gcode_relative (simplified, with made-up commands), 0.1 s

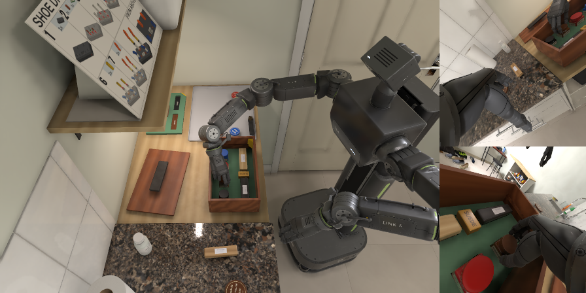R 611 -60 60, -1 6 -100, -8 99 6, 45, tips 13 10 105, 20 68 106, 5 68 106, -8 34 56, -18 33 49. L 469 285 190, 0 0 -100, -97 25 0, 81, tips 13 10 103, 18 -89 104, 3 -90 105, -11 -90 102, -24 -88 86. Base. Camera 780 581 1088, -15 -61 -78, -96 28 -3

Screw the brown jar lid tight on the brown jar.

T1 G91 G1 X0.2 Y0.5 Z-0.8 A0.0 B0.0 C0.0 S35.5
T2 G91 G1 X0.1 Y0.4 Z-0.1
